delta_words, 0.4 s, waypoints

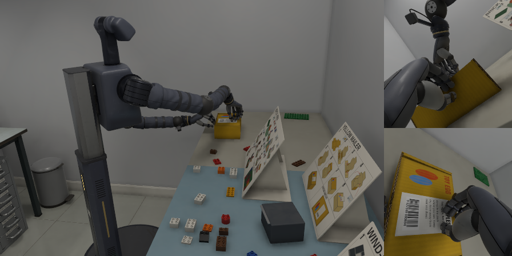R 214 629 1777, 5 100 -1, 59 -3 81, 19, tips 12 31 123, 21 65 125, 4 65 125, -12 66 122, -28 67 109. L 91 663 1793, 87 48 -11, -46 87 18, 8, tips 15 -35 124, 21 -58 125, 4 -58 125, -12 -59 122, -27 -60 109. Base. Camera 726, -2 36 93, 100 5 0

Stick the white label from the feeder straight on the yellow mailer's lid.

R left 37 down 8 away 6 tipaway 0 open 2t504497501i500500501m500500499l500501500 L right 1 down 1 away 1 tipaway 0 close 1t500501500i500500500m500500500r500500500l499500500 B500500500
